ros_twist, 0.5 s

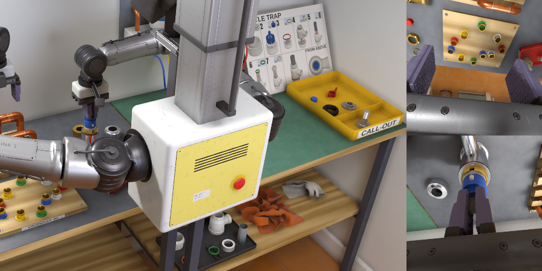R 438 84 157, 0 0 -100, 0 100 0, 8. L 430 360 277, 0 0 -100, 0 -100 0, 94. Camera -998 779 1172, 65 -51 -56, -56 -82 11

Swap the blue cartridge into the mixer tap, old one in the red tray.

right_twist: {linear: {x: 0.000, y: 0.000, z: -0.025}, angular: {x: 0.00, y: 0.00, z: 0.00}}
right_gripper: {position: 0.000}
left_twist: {linear: {x: 0.000, y: 0.000, z: 0.000}, angular: {x: 0.00, y: 0.00, z: 0.00}}
left_gripper: {position: 0.094}
